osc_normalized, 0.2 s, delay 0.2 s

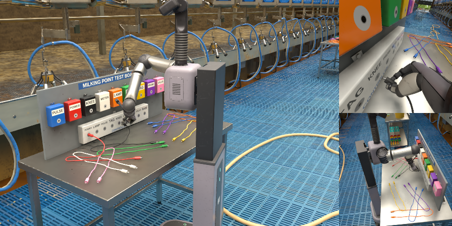R 443 -123 874, 62 -4 -78, -32 -92 -20, 3, tips 14 28 104, 14 49 105, 5 38 53, -8 36 47. Base. Camera -466 1565 1530, 33 -90 -30, -94 -35 0

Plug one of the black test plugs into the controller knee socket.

[-0.002, 0.003, -0.002, 0.000, 0.000, 0.000, 1.00, 0.000, 0.000, 0.000, 0.000, 0.000, 0.000, 0.000, 0.000, 0.000, 0.000, 0.000, 0.000, 0.000, 0.000, 0.000]
